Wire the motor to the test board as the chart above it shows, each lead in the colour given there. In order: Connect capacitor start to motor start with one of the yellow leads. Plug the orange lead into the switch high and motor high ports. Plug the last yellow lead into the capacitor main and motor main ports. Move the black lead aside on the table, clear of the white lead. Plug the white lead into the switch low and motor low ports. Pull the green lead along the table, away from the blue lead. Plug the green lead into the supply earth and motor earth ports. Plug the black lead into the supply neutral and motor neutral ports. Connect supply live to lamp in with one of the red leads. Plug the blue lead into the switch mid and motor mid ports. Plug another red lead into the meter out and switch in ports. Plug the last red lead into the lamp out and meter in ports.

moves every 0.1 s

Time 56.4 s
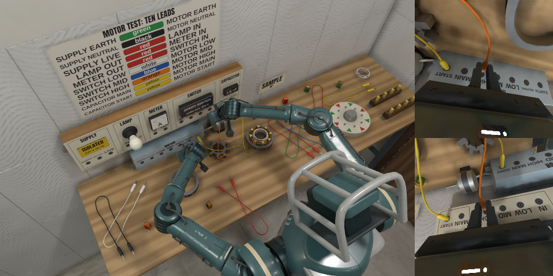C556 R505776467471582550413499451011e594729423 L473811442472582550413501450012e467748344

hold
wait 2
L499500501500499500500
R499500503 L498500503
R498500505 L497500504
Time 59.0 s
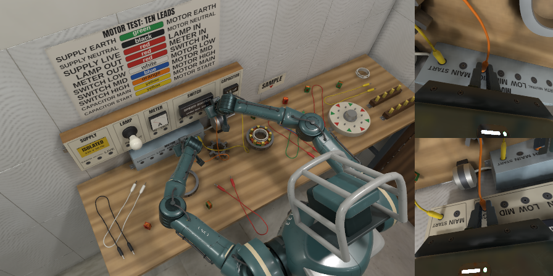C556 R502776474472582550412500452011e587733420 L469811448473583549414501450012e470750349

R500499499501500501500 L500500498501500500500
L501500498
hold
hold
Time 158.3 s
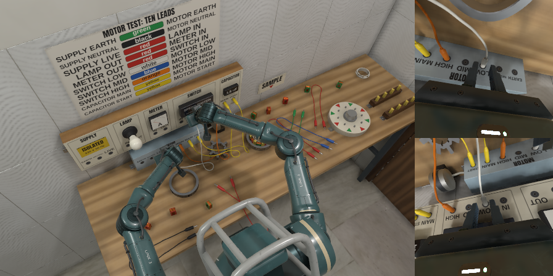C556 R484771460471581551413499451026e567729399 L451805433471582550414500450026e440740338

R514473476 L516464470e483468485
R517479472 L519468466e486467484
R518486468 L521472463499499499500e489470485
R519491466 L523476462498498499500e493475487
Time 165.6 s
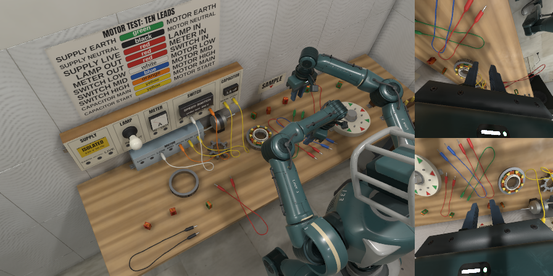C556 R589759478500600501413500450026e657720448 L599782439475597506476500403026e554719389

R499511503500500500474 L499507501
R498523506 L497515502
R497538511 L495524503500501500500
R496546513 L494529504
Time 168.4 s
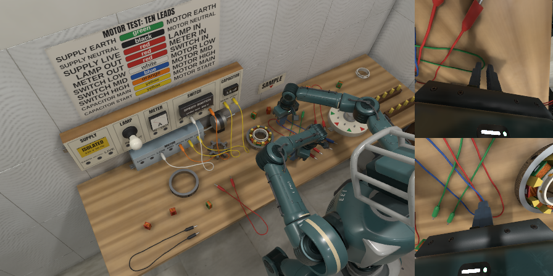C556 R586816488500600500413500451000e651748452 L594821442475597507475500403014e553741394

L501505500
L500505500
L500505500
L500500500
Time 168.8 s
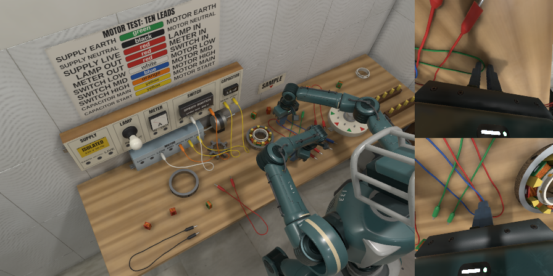C556 R586816488500600500413500451000e651748452 L594822442475597507475500403014e553741394

hold
hold
hold
hold
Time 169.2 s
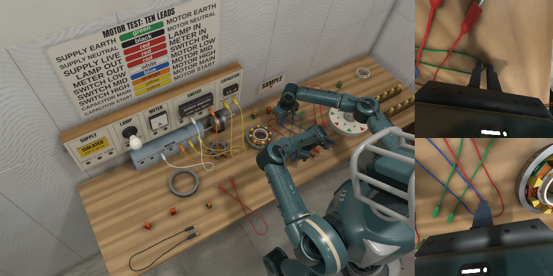C556 R586816488500600500413500451000e651748452 L594822441475597507475500403014e553741394

hold
L500500500500500500486
R500502501
R500504501
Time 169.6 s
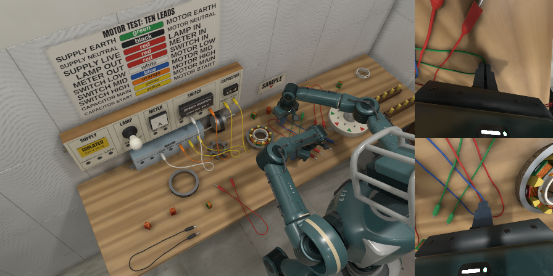C556 R586816488500600500413500451000e651748452 L594822441475597507475500403002e553741394

R500505501
R501505501
R501506502
R501506502
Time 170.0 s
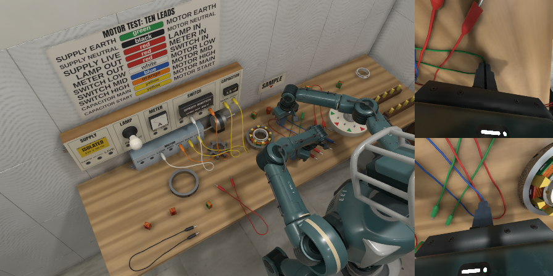C556 R587819489500600500413500451000e651750452 L594822441475597507475500403002e553741394

R500505501
R500505501
R500505501
R500505500
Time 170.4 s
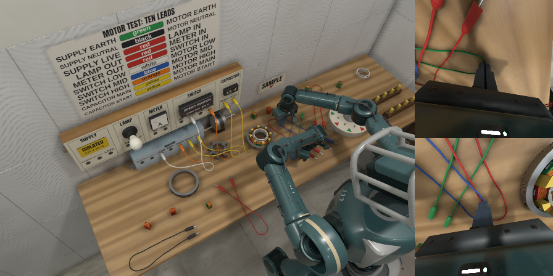C556 R587821489500600500413500451000e650751452 L594822442475597507475500403002e553741394

R500505500
R500506500
R500506500
R500500500
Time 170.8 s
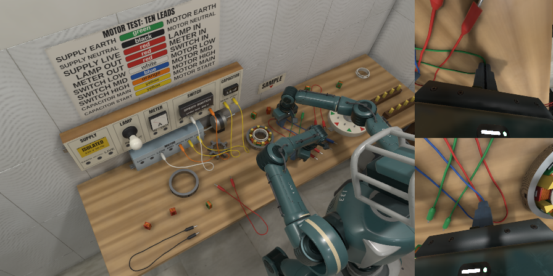C556 R587822489500600500413500451000e650752451 L594822441475597507475500403002e553741394

hold
hold
hold
hold
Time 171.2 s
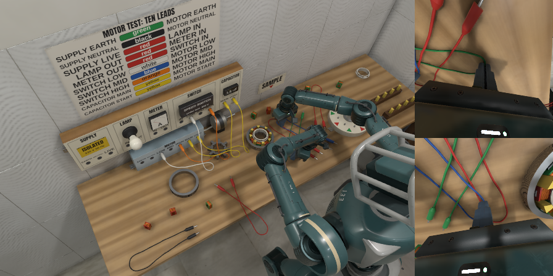C556 R587822489500600500413500451000e650752451 L594822441475597507475500403002e553741394

hold
hold
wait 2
L498495497
L496491493500501500500
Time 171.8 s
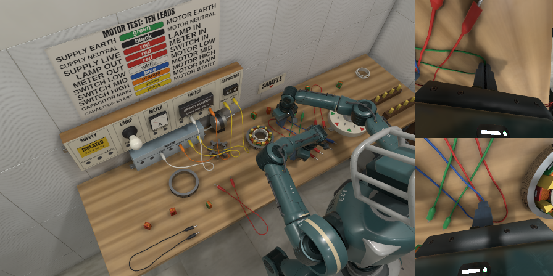C556 R587822489500600500413500451000e650752451 L594822441475597507475500403002e552741394

L491491484500502500500
L486494476500504500500
L483496473500504500500
L482497473499505501500
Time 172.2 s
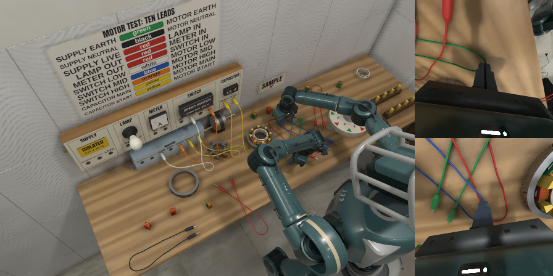C556 R587822489500600500413500451000e650752451 L589819432476597509470501405002e543737390

L482498474499506501500e478489487
L481499474499506500500e477489485
L479499475500507500500
L478499476500508500500
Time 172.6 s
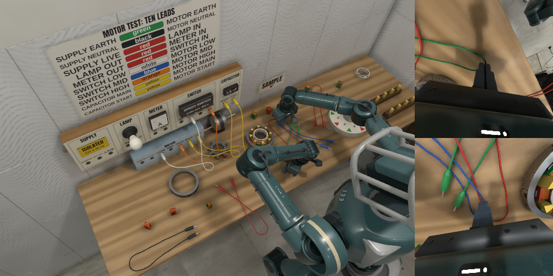C556 R587822489500600500413500451000e650752451 L581818421476597511461501408002e533732383

L478499477499508500500
L478500477499508500500
L477500478499508500500
L477500478498508499500e476495475
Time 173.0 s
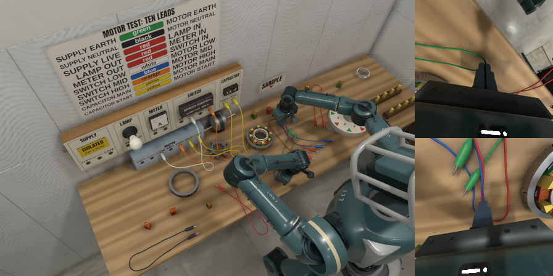C556 R587822489500600500413500451000e650752451 L571818411478597513450500414002e523731374

L476501478498507498500e476494472
L476501479497507497500e475497469
L475501481496506496500e476500467
L474502481496506495500e477501464
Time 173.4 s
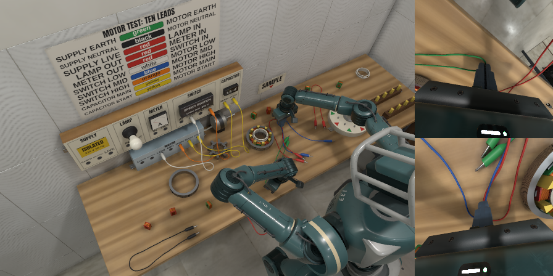C556 R587822489500600500413500451000e650752451 L561818402484598511441500419002e512729361

L474502482495505494500e478503462
L473502483494505494500e481502462
L473502484494505494500
L474502484494504494500e485510464
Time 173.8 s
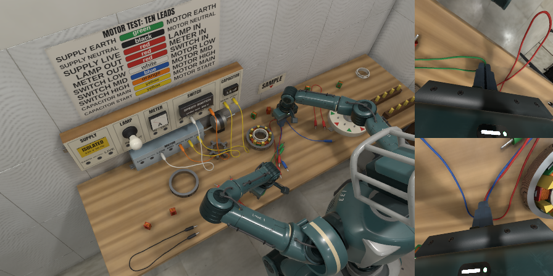C556 R587822489500600500413500451000e650752451 L549819395494600505435500424002e504731344

L479501486495503495500e487515468
L485501489496503497500
L492501495498502499500
L497500499
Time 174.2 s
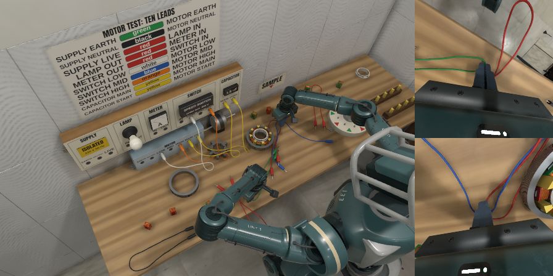C556 R587822489500600500413500451000e650752451 L543819390500600500432500427002e501735335

hold
hold
hold
hold
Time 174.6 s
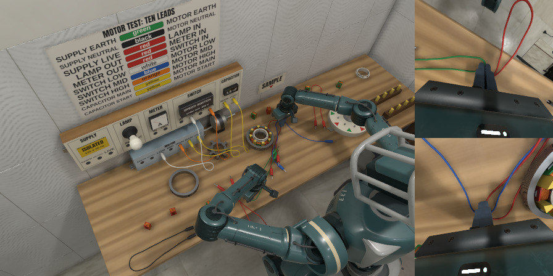C556 R587822489500600500413500451000e650752451 L542819390500600500432499427002e501735335

R500501500 L494497497
R500502500 L488494494
L481490491500500499500
L476487490
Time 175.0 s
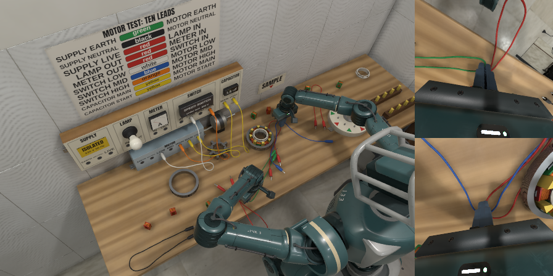C556 R587822489500600500413500451000e650752451 L538817388500600500432500427002e500735328

L473484489
L474482490
L476480491
L477478493
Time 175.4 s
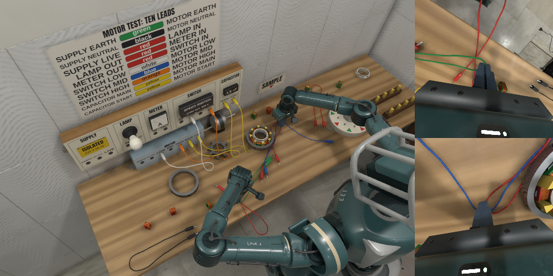C556 R587822489500600500413500451000e650752451 L527809383501600500432501427002e500735315

L479476494
L481474496e502496485
L483472497e502494487
L484471499e502494491
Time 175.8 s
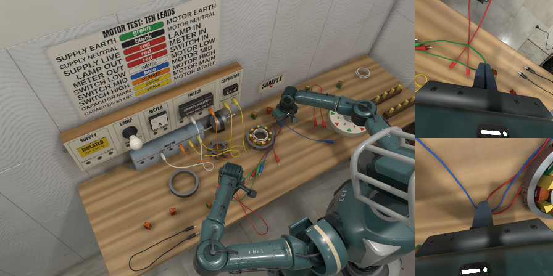C556 R587822489500600500413500451000e650752451 L518798381500600500432500427002e501734308

L487471501e502493496
L490470504e501493500
L495469508e501489506
L500470511e502485512
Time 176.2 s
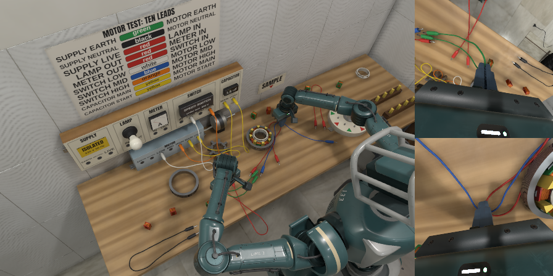C556 R587822489500600500413500451000e650752451 L514786382500600500432500427002e501731308

L506473515
L510475517
L514477519
L516478519
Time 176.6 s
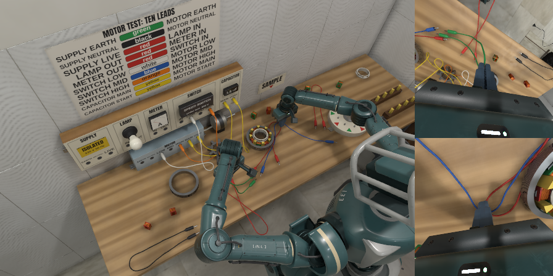C556 R587822489500600500413500451000e650752451 L518773390500600500432500427002e502724316

L517480520
L517481521
L518482521e508483522
L519483521e509483522
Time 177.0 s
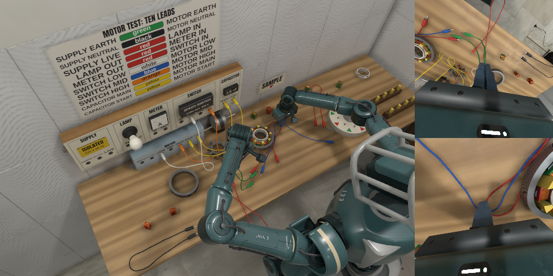C556 R587822489500600500413500451000e650752451 L525765398500600500432500427002e505717326

L520484521e510485522
L520485521e511487523
L520485522501500500500e512487522
L520484521
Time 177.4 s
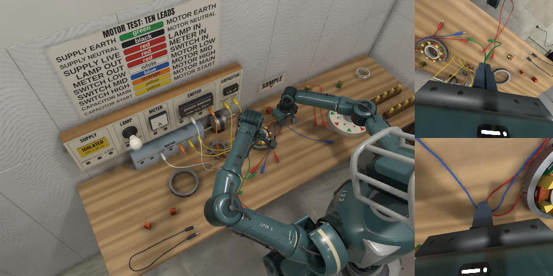C556 R587822489500600500413500451000e650752451 L534758408500600500432500427002e510711337

L519481518502500502500
L516477516503500503500
L512473512505500504500
L510470509505500505500
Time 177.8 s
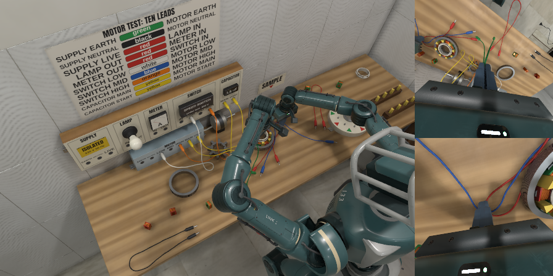C556 R587822489500600500413500451000e650752451 L541748415496600504432500427002e515705343

L507469506506500506500
L505468505506500506500e513483498
L505467503506500506500e513482496
L505468503506500506500
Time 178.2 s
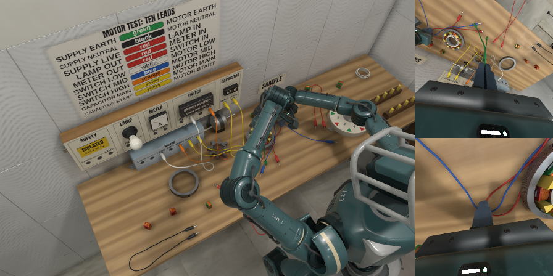C556 R587822489500600500413500451000e650752451 L544734417487598513432501427002e521698343

L504474503505500505500
L502482502503499504500
L501491501
hold
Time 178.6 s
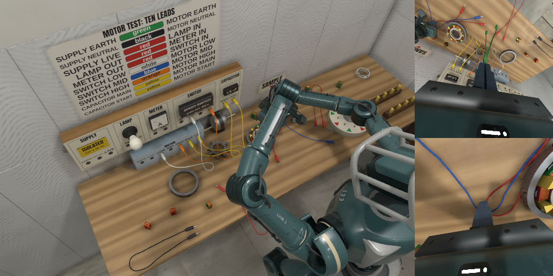C556 R587822489500600500413500451000e650752451 L545726417481597517432500426002e524695343

hold
hold
hold
hold
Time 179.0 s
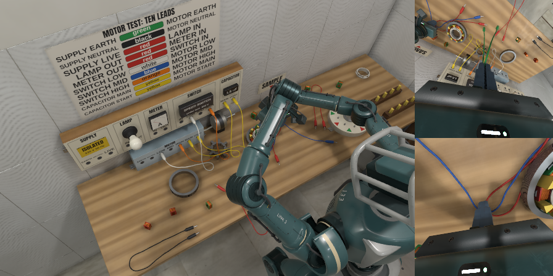C556 R587822489500600500413500451000e650752451 L545726417481597517432500426002e524694343

hold
hold
hold
hold
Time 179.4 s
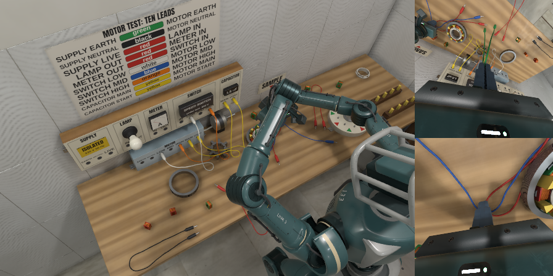C556 R587822489500600500413500451000e650752451 L545726417481597517432500426002e524695343

hold
hold
hold
hold
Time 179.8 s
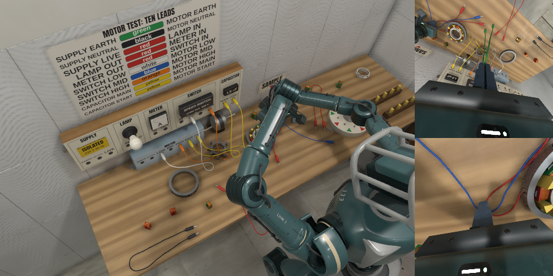C556 R587822489500600500413500451000e650752451 L545726417481597517432500426002e524695343

hold
hold
hold
hold
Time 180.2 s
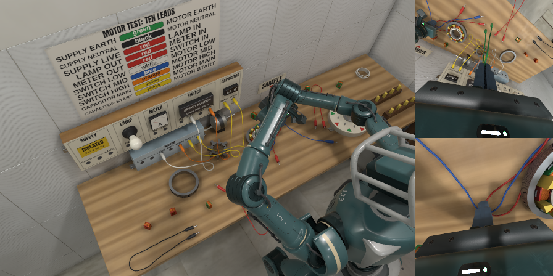C556 R587822489500600500413500451000e650752451 L545726417481597517432500426002e524695343

hold
hold
hold
hold
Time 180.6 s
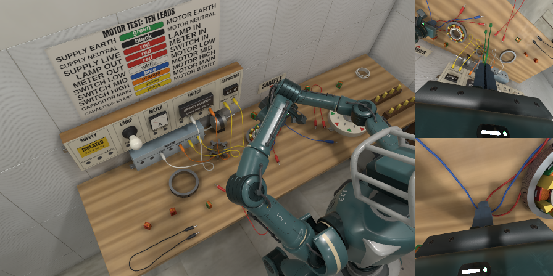C556 R587822489500600500413500451000e650752451 L545726417481597517432500426002e524695343

hold
hold
hold
hold
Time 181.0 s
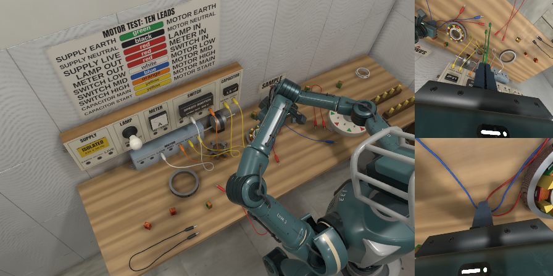C556 R587822489500600500413500451000e650752451 L545726417481597517432500426002e524695343

hold
hold
hold
hold
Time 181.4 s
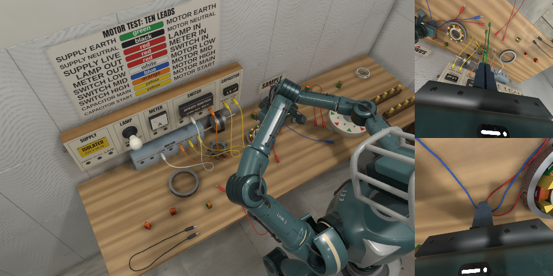C556 R587822489500600500413500451000e650752451 L545726417481597517432500426002e524695343

hold
hold
hold
R501492498500500500526
